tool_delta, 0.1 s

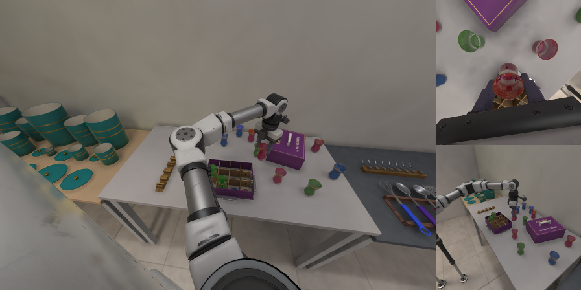R 217 463 515, 0 100 1, 61 1 -79, 50. Base. Camera 631, 0 65 76, 100 0 0

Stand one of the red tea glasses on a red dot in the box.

R443486498499500500494 B500500500
